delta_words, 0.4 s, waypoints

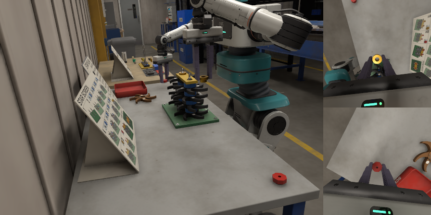R -14 415 1629, 0 100 0, -77 0 -63, 34. L 134 223 900, 0 100 0, -98 0 -19, 35. Base. Camera 1272, -3 35 94, 100 8 0

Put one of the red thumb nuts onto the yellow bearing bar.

R right 0 tipaway 0 close 10 L left 24 away 162 tipaway 0 close 35 B500500500
